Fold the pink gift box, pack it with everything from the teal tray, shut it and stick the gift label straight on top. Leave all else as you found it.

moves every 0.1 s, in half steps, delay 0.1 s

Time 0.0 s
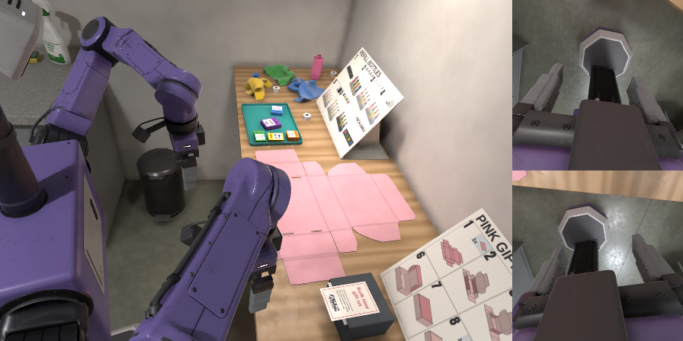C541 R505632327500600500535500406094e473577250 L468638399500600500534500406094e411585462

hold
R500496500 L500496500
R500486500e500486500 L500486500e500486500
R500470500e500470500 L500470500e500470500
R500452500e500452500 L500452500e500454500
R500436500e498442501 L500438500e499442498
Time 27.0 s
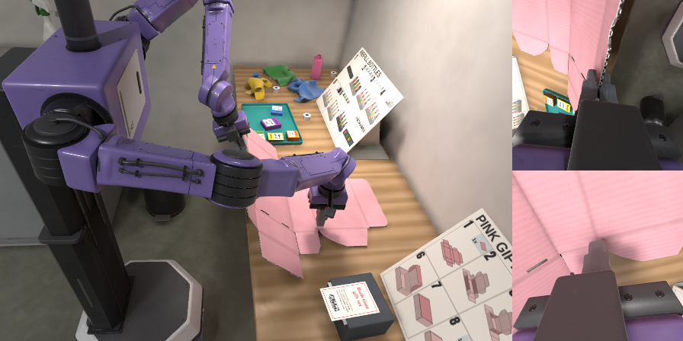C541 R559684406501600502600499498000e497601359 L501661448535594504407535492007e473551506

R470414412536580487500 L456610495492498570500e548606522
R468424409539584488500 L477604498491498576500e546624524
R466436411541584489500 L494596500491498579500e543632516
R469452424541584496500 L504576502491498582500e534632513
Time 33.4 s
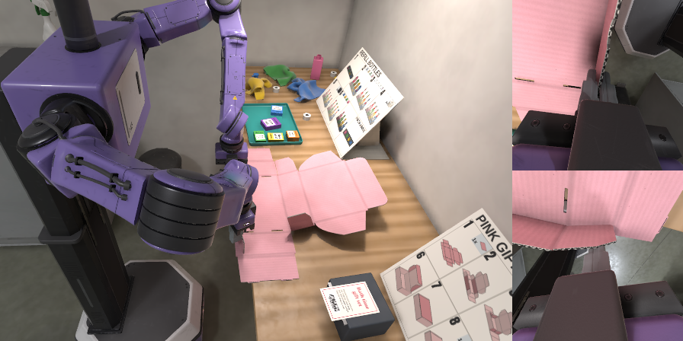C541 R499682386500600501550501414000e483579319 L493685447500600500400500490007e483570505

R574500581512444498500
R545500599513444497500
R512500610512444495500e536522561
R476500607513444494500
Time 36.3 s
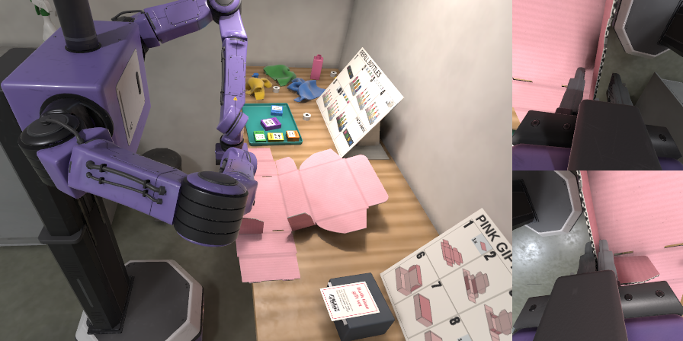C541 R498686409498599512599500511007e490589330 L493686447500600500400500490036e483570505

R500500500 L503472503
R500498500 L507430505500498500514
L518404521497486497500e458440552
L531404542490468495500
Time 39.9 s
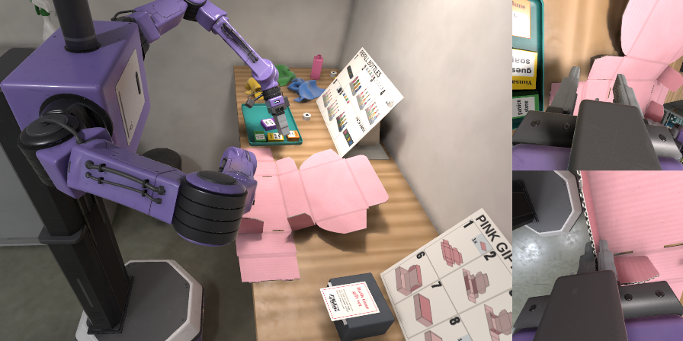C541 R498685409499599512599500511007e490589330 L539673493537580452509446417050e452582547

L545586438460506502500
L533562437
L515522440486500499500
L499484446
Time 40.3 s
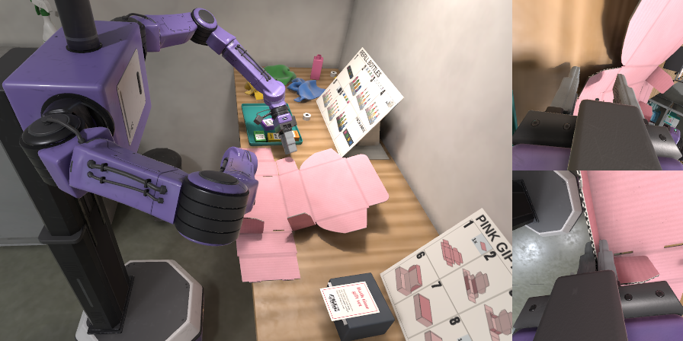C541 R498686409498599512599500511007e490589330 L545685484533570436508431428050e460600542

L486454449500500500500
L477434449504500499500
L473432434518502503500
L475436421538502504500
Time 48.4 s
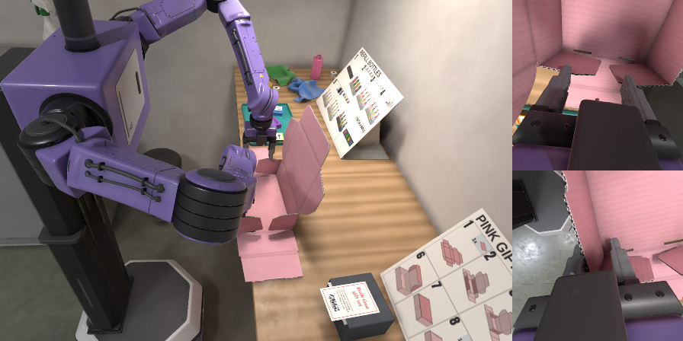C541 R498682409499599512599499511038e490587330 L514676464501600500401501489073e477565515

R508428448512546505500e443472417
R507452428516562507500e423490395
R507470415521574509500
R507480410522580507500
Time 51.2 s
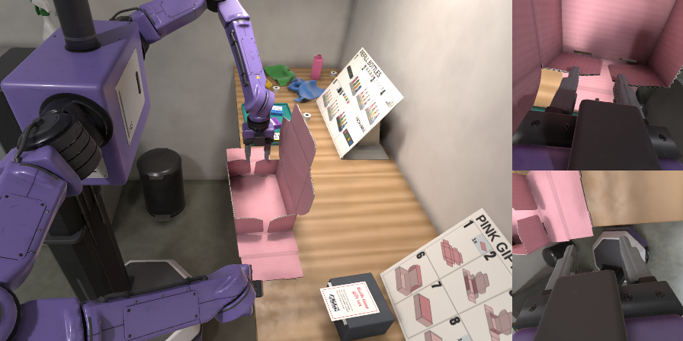C541 R508678350519584551510550414060e428598289 L513677464505600500401505489051e477565515

hold
hold
hold
R519504534496498501500
R536510567491496502500
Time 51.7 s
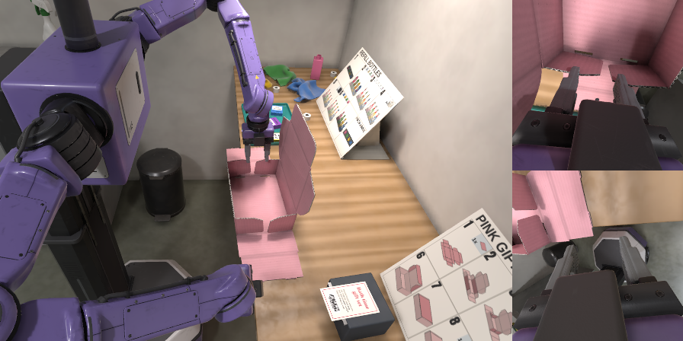C541 R508678350519584551510550414060e428598289 L513677464506600500401506489051e477564515

R553514596485494505500
R559516610484492506500e661456538
R563516614484492506500
R562518613485492505500
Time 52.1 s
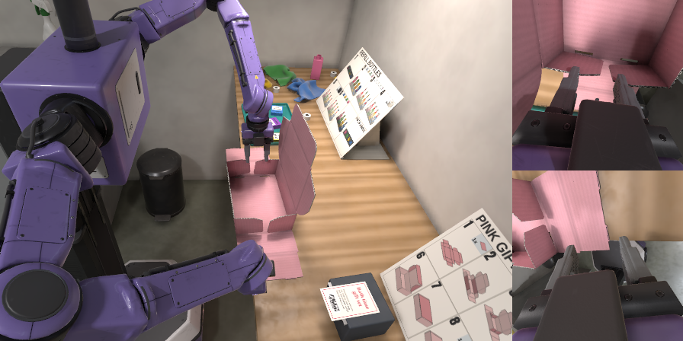C541 R515680362515588546511544411060e445593291 L513677464506600500401506489051e477564515

R560530607487494503500
R556542594488494502500
R540544568
R524538540
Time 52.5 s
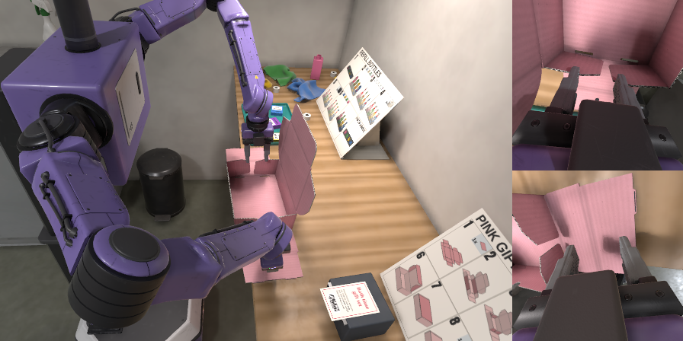C541 R523685377512591540514539409060e467588302 L513677464506600500401506489051e477564515

R510530518
R504524505
R503518500
R500512500
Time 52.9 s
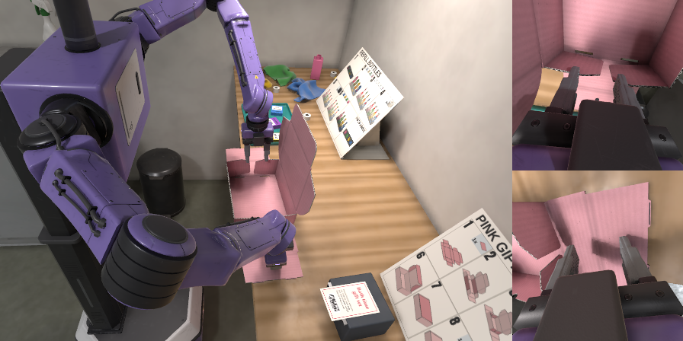C541 R525689381512591539514538408060e474589308 L513677464506600500401506489051e477564515

R487506500e494506492
R472504498 Le504510502
R456504498
R449502493
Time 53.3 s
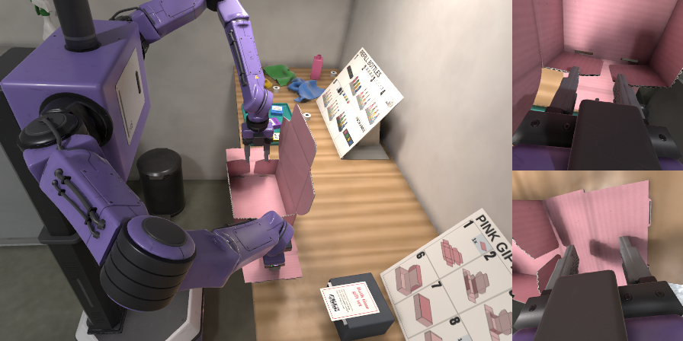C541 R524690381512591539515537408060e474590308 L513677464506600500401506489051e477564515

R453488482503502503500
R461474467504502502500
R464470436510504499500
R459476409514506498500
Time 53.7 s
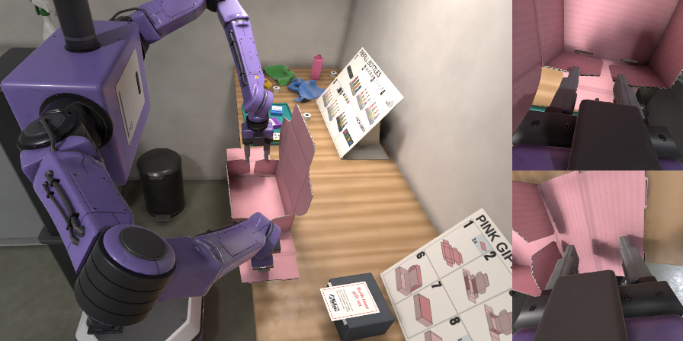C541 R517688378512591540514538409060e469590303 L513677464506600500401506489051e477565515

R454486387519508497500
R450490377521510497500
R449492373523510496500
R452494378522510495500
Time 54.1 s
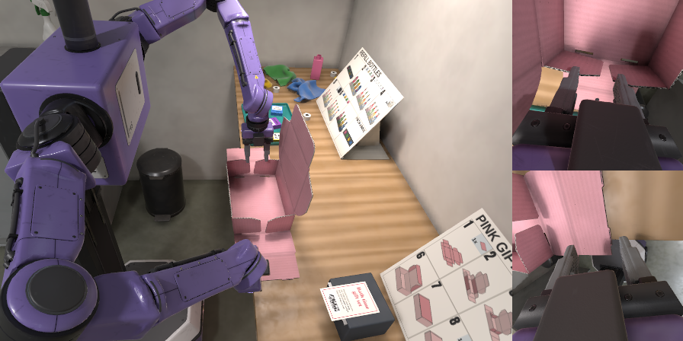C541 R510685361515587547511546412060e449593293 L513677464506600500401506489051e477565515

R463496408
R477500446509504498500
R491500477
hold
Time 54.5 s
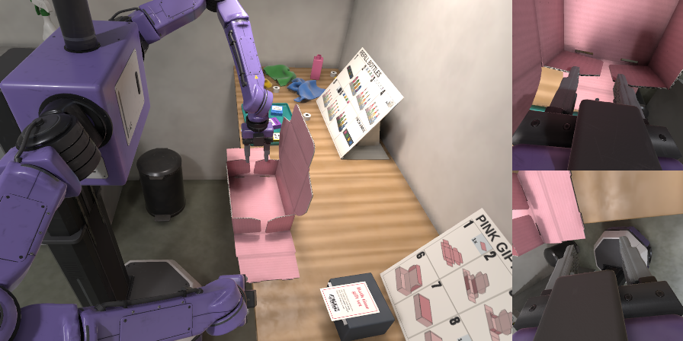C541 R505684348519582553509553416060e428599289 L513677464506600500401506489051e477565515

hold
hold
R511538501508512501500 L500512500501500502493
R517576504517522501500
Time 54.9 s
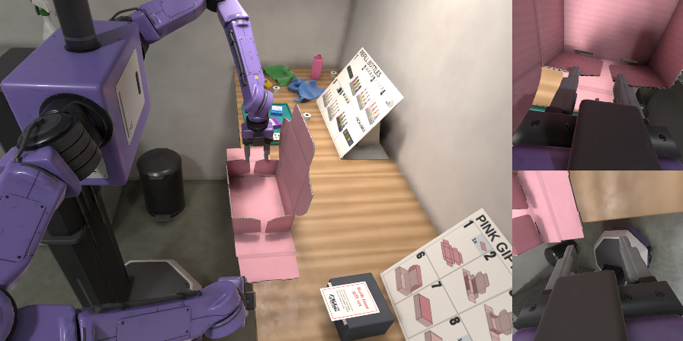C541 R504684347519582554509553416060e426599289 L513677464506600500401506489047e477565515

R519612513523522502500 L501510502
R512624524521516500500
R507610549513510500500
R500580574507506499500
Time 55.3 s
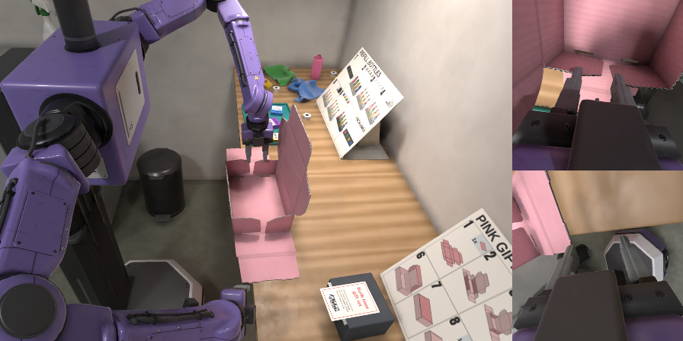C541 R507698350523576561501563422060e439596290 L513677464506600501401506489043e477565515

R495522575500504500500
R495470559497502500500
R499430543494498500500e504444502
R504412539492496499500e508426503
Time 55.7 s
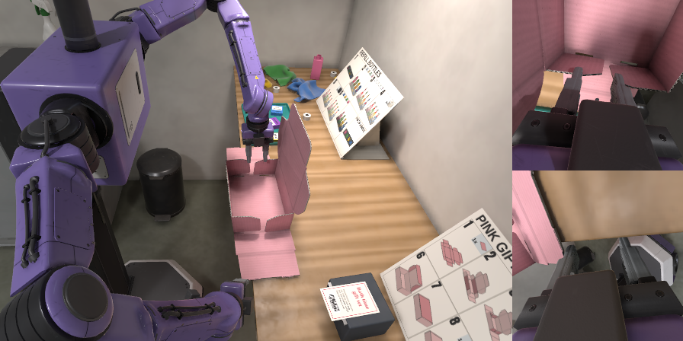C541 R506702359525575561499563423060e451597294 L513677464506600501401506489043e477565515

R508408540490492501500
R512408545487490500500
R517414551484486500500 L500510503
R523420554482486500500
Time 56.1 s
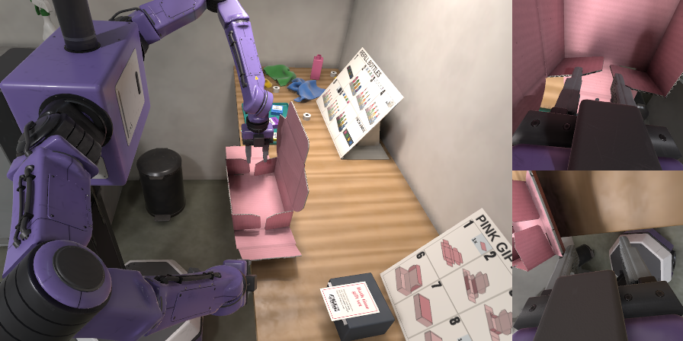C541 R507689365523578559503560420060e453586294 L513677464506600501401506489043e477565515

R529426559479486500500
R533430564477486498500
R537436568473488496500
R538442573469492498500
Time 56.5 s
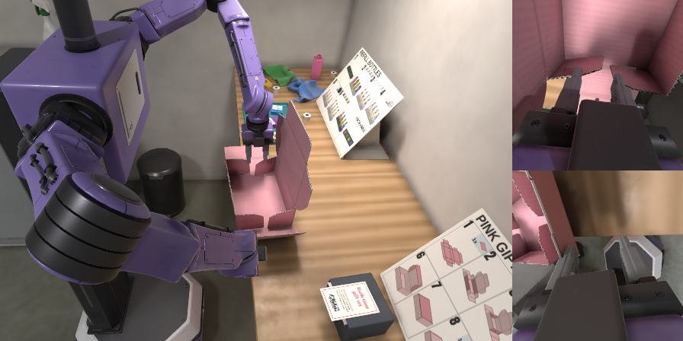C541 R511678373519583552509551415060e463569304 L513677464506600501401506489043e477565515

R541448578465496496500
R539454580465498496500
R543456581468502490500
R543458579477504485500
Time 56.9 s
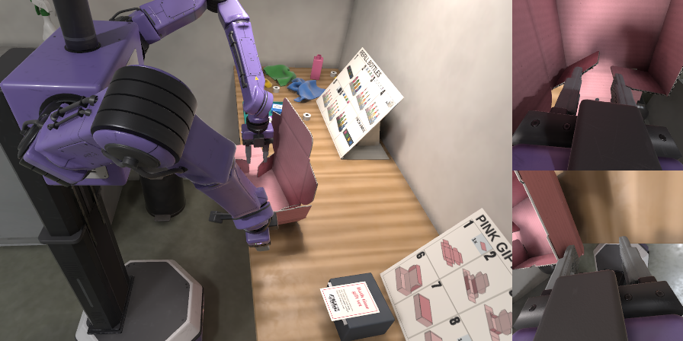C541 R517670383519590538512536408060e474551327 L513678464506600501401506489044e477565514

R534470574482506482500
R519482568487506479500
R503498563493506477500
R495514559498506476500
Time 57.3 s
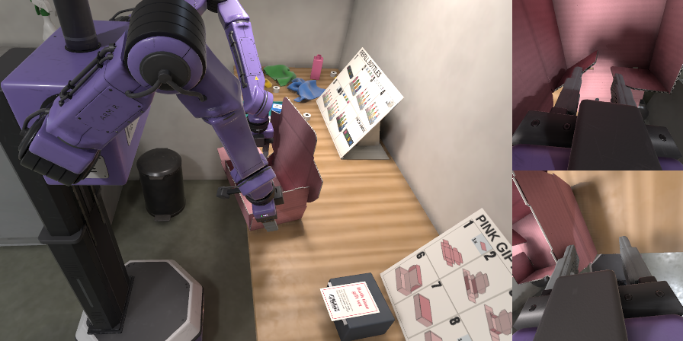C541 R521665394528592528513526404060e476541352 L513678464506600501401506489044e477565514

R493530553502506475500
R493538548502506475500
R494532534
hold
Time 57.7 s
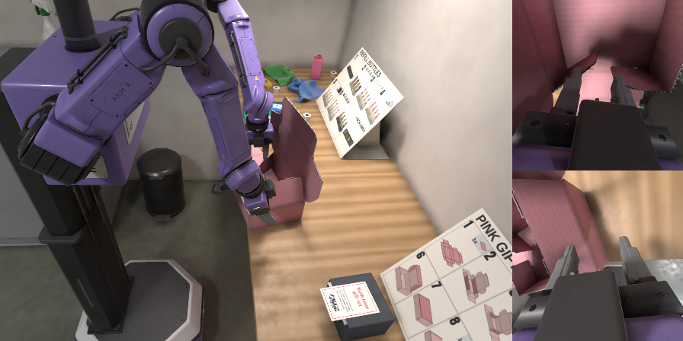C541 R520669402541587528512525404060e475541371 L513678464506600501401506489044e477565514

hold
hold
hold
hold
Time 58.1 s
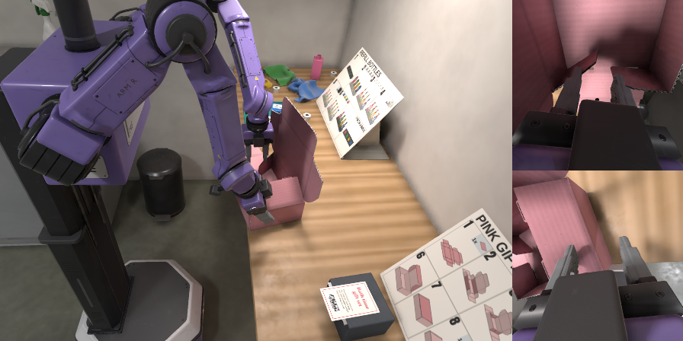C541 R520670404544585528513525404060e475543378 L513678464506600501401506489043e477565515

L500510500
R502502499498498501500 L500514500
R506496495500490506500 L500518500
R509488489500482513500 L498520501
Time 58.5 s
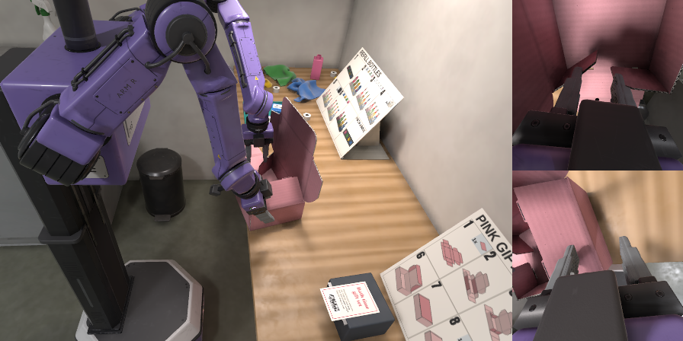C541 R520670404544586528513525404060e475543378 L513678464506600501401506489043e477565514

R514482483500474518500
R517478480498468523500
R523478481497466524500
R528480481497466524500
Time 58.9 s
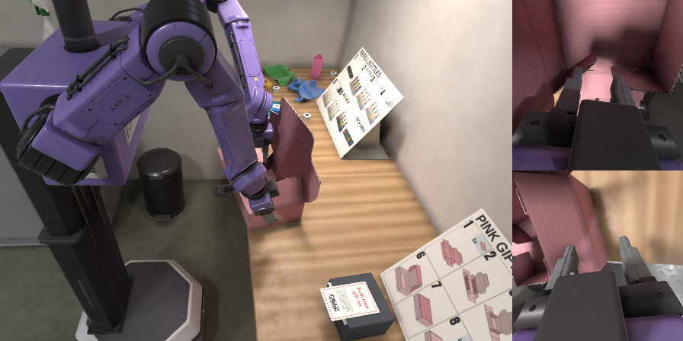C541 R521668402532589533523526406060e478542364 L513678463507600501401507489042e477565514

R540486492497474518500 L498518504
R555492503
R565496515
R569498525
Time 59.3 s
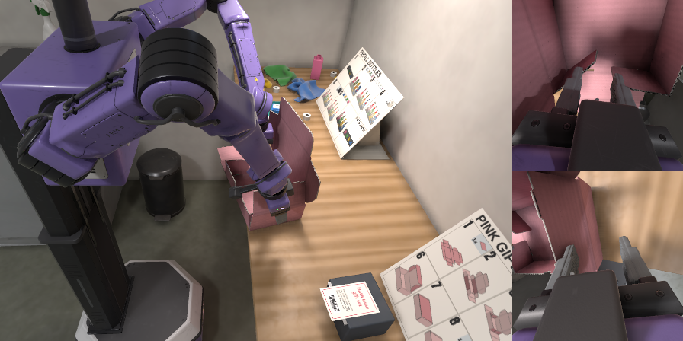C541 R527666400519592535533527410060e480548346 L513678463507600501401507489042e477565514

R548500535498502494500
R524504540497504487500
R501512547500506482500
R489520549503506476500
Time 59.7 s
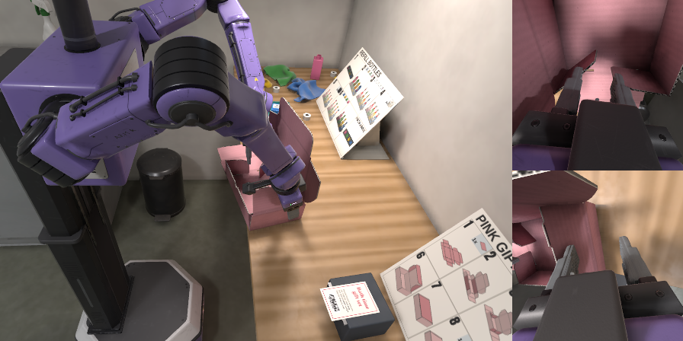C541 R534666405522592534533526409060e483551349 L513678463507600501401507489042e477565514

R486532549506506476500
R487536543506506476500
R490530532506504482500
hold
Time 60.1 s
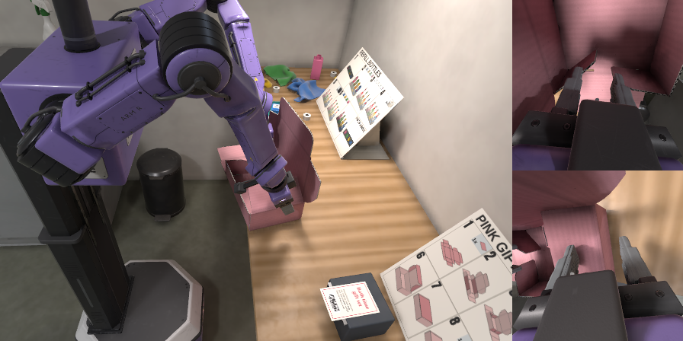C541 R532670411534587535533524409060e483548363 L513678463507600501401507489043e477565514

hold
hold
hold
hold
R498504504
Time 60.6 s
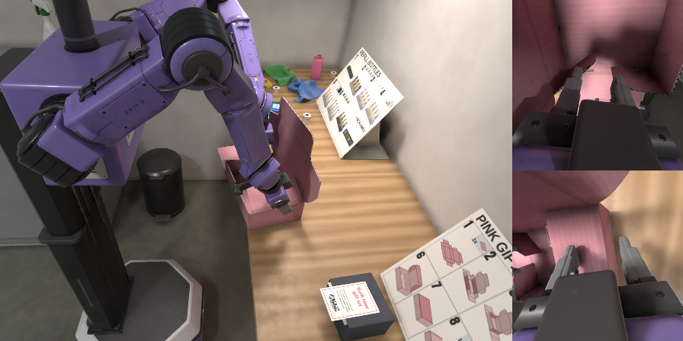C541 R531671413538585536533524409060e482549370 L513678463507600501401507489043e477565514

R497506505
R492508506498500501500
R491512508
R489512509e497502524
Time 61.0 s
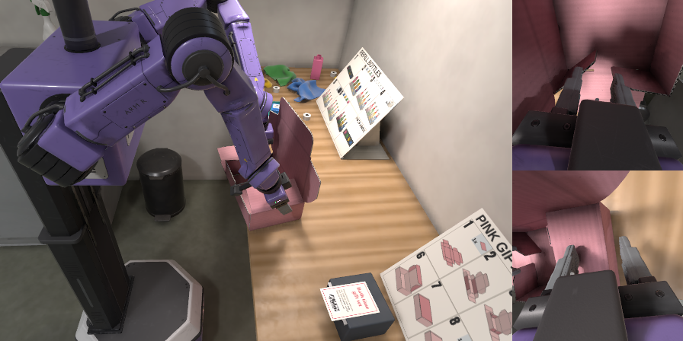C541 R531671413538585536533524409060e482549370 L513678463507600501401507489043e477565514

R489514509
R491514511
R493516511498500501500
R495518510497500500500
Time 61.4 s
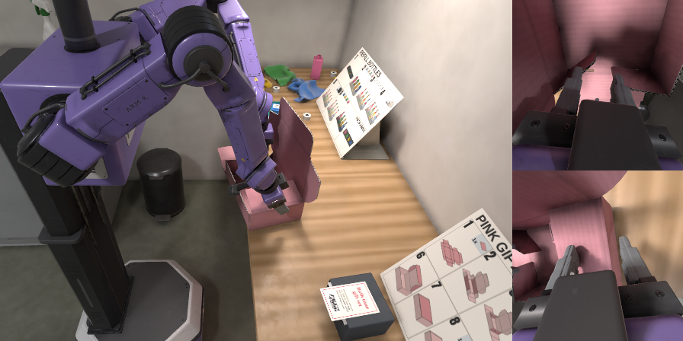C541 R529673414537585536533524409060e482549374 L513678463507600501401507489043e477565514

R498518510
R499518508497500500500
R499518508
R501518507
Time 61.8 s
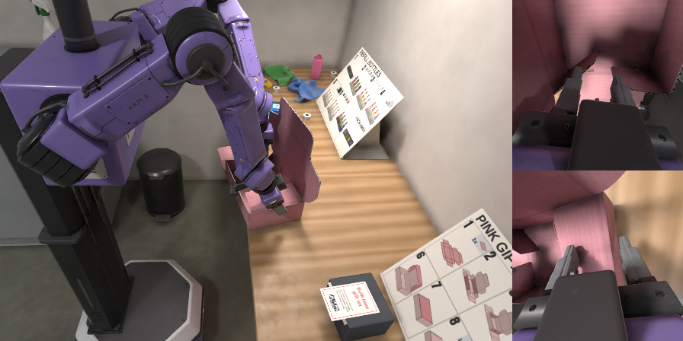C541 R529675415538586535533523408060e482550377 L513678463507600501401507489043e477565514

R501518507498500501497
R501520504
R503520503497500500500
R503520500
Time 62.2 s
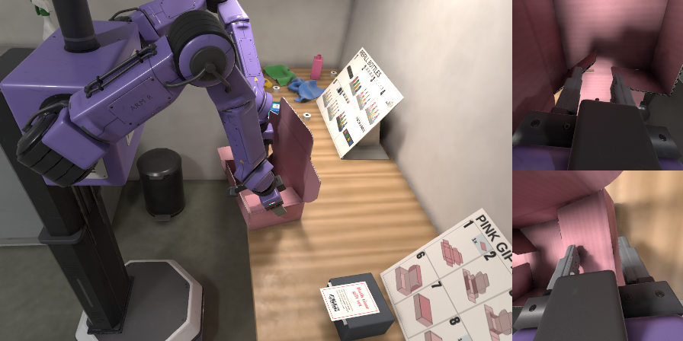C541 R528678416537586535532523408057e483552379 L513678463507600501401507489043e477565514

R503520500496500498496
R503518500
R503520500
R503520500
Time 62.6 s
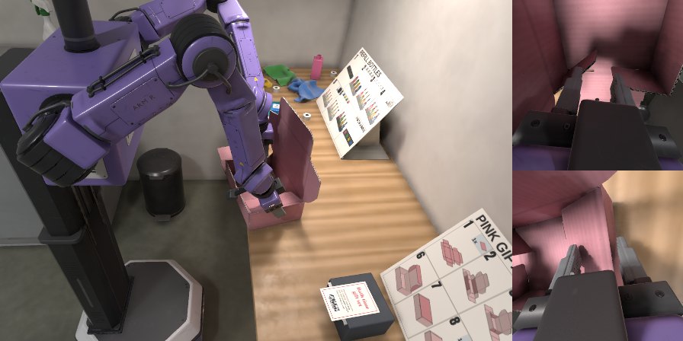C541 R528680416538586534533522408053e483554381 L513678463507600501401507489042e477565514

R503520497
R505520496498500501494
R505520496
R505520496
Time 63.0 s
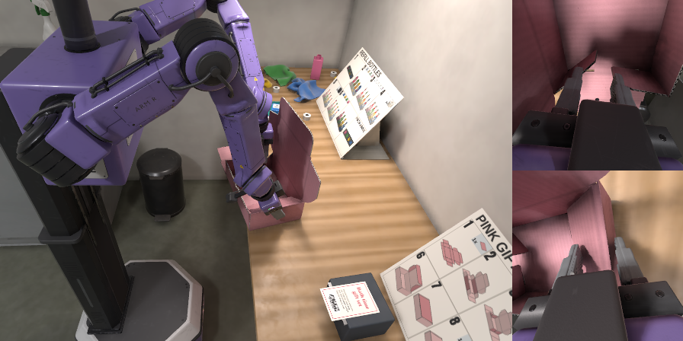C541 R528683416538586534533522408048e484556382 L513678463507600501401507489042e477565514

R503520495
R503520495499500498493
R505518496
R505518496497500500500
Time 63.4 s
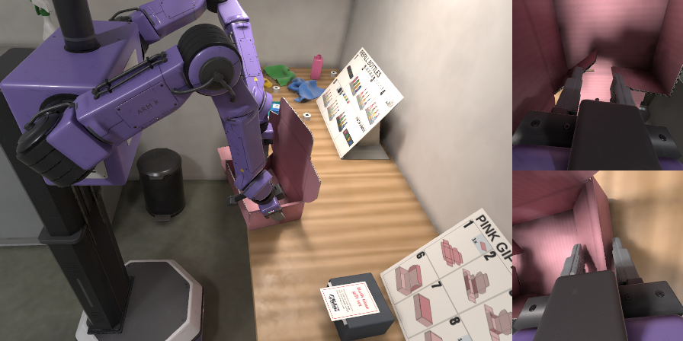C541 R529685415538586534533521408041e485558382 L513678463507600501401507489042e477565514

R505518496496500498500
R505520496496500498495
R505520496496500498500
R505520496494500500500
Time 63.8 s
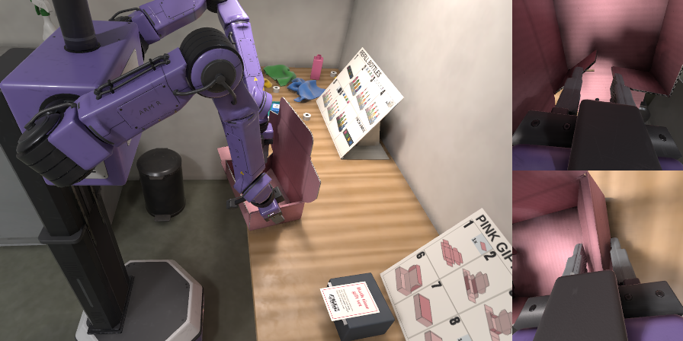C541 R529687414539586533533520408036e486560384 L513678463507600501401507489042e477565514

R503518497
hold
R503508500
hold
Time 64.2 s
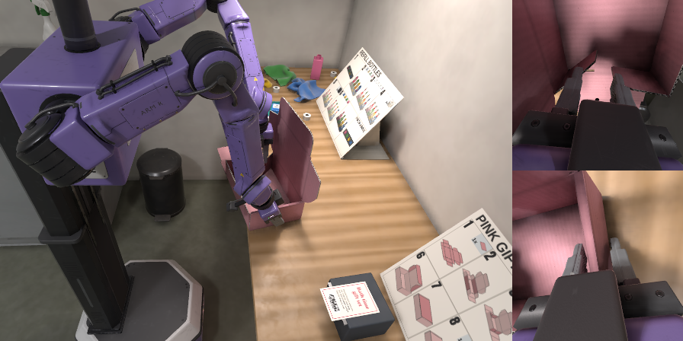C541 R529690414539587531533518407036e486562386 L513678463507600501401507489042e477565514

R503502500499500498503
hold
R503502500499500498494
hold
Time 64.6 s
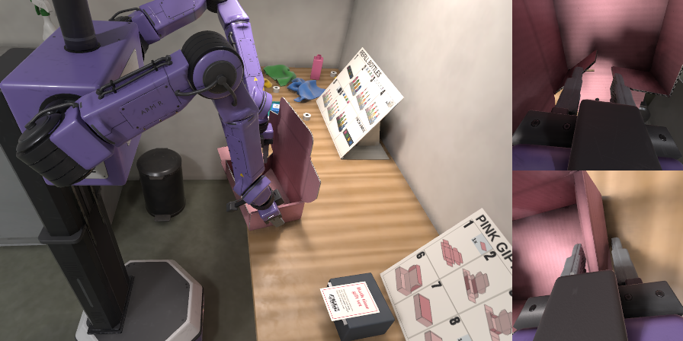C541 R529690414539587531533518407039e486562386 L513678463507600501401507489042e477565514

hold
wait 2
Re505500488
Re512502471
Re519504452
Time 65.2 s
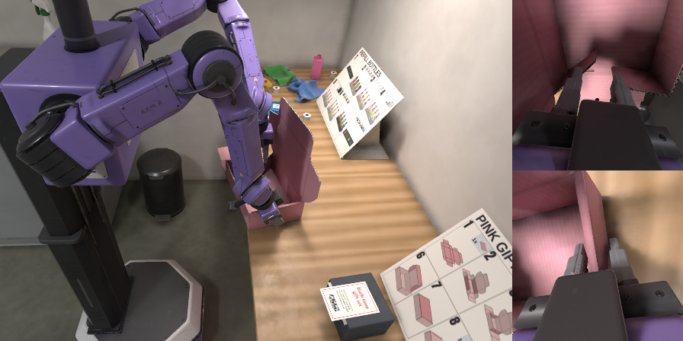C541 R529690414539587531533518407034e486562387 L513678463507600501401507489042e477565514

Re522506442
Re522508439
Re521510438
Re519512439
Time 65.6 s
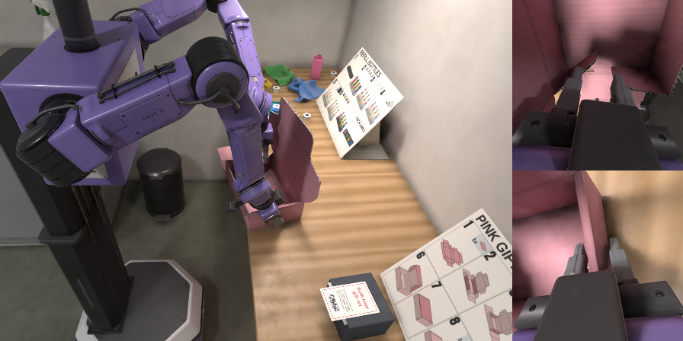C541 R529690414539587530533517407034e489563379 L513678463507600501401507489042e477565514

Re518516440
R503502497494502500500e508508472 L498502504500500503500
R503504495486502496500e494496521 L500482503500500500518
R503504492479502494500 L491460511496490501500
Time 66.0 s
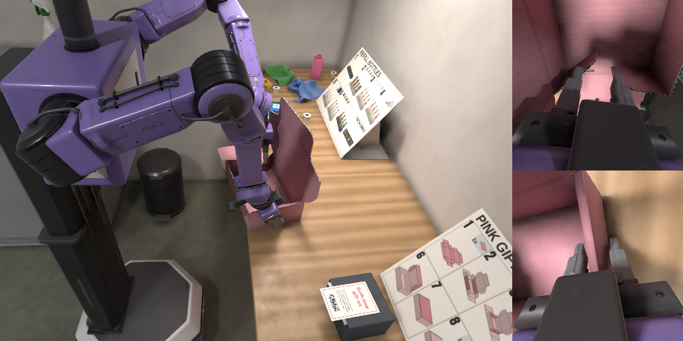C541 R529690414539587530533517407034e491564371 L513678463507600501401507489042e477565514

R502502490475500492493 L474446528490476501500
R501500492477500491500 L461442541483456499500e436462567
R502498490481500493490 L446458548477440498500
R502498493486500493490 L439474552473428499500
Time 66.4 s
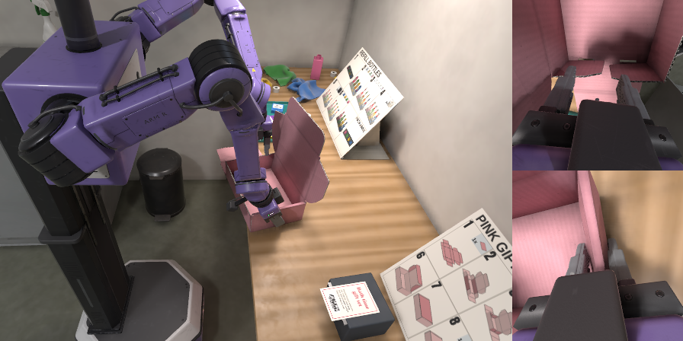C541 R530690413542588521533507406030e488562380 L511672466508600497402507480060e472560519

R502500493490500498490 L436486554470420499500
R502500496493500498490 L437490556467418499500e402492586
R500498497494500500490 L436490557467416499500e392500586
R500496500496500498491 L436492557467418499500e384512586
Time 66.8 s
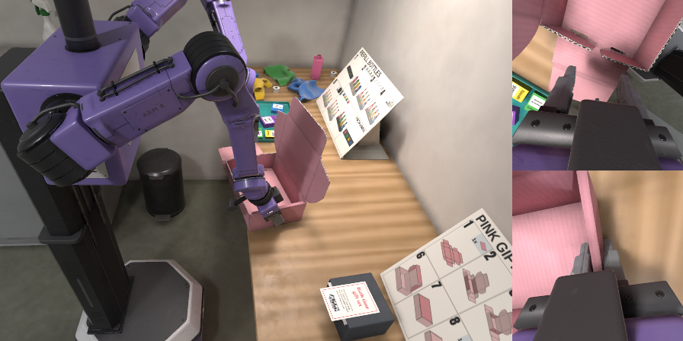C541 R530690412544588517533502406019e486562385 L503668473511599489414504449060e460557531

R500498500497500500491 L436492557467418499500
R500500500497500500492 L445504565464420504500
R500500500497500500493 L457518576459422511500e377534563
R500500500497500500493 L472534590455426515500e400528543
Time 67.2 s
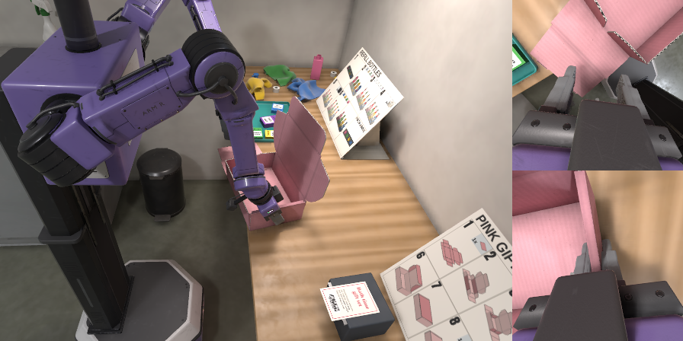C541 R530689412544588516533501406015e486561385 L493667484521595477447492415060e441559544

R500500500497500500493 L483546604452428517500e412532536
L493552609450432519500e435532526
L497552610452434517500e456530519
L499546595460446515500e475522514
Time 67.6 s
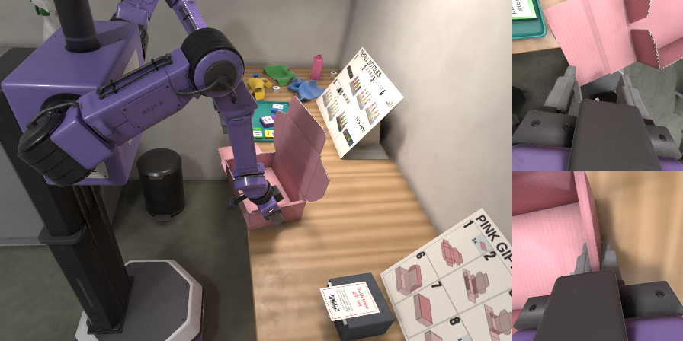C541 R530689412544588516533500406014e485561386 L489672497524590463483466407060e427564550

L502530567475462508500e490512506
Le497506503
hold
L500502506498496501500
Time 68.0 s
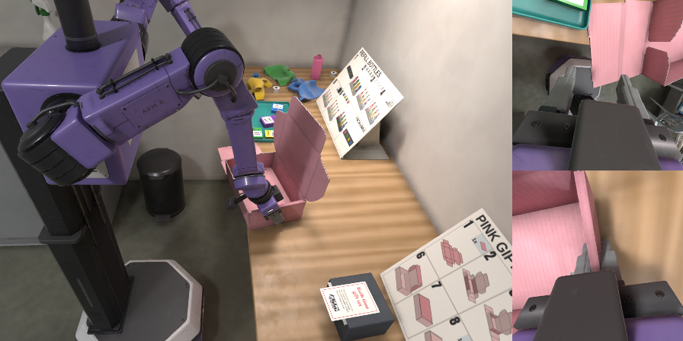C541 R530689412544588516533500406014e485561386 L489678509528584454507450413060e423567552

hold
hold
hold
hold
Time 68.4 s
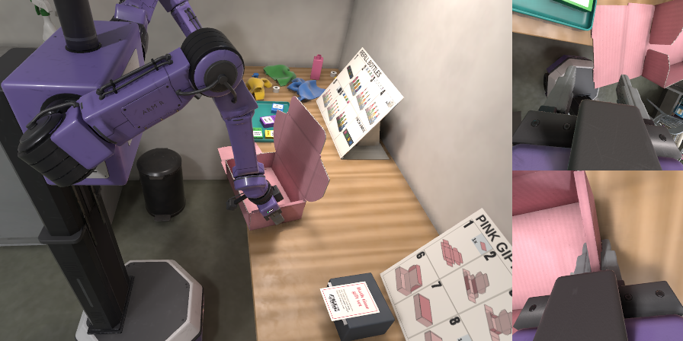C541 R530689412544588516533500406014e485561386 L489678510529584454509450414060e423567552

R502506499
R502510499500500500508
R502516499
R500520500500500497500
R500526500e515526493 L502500499
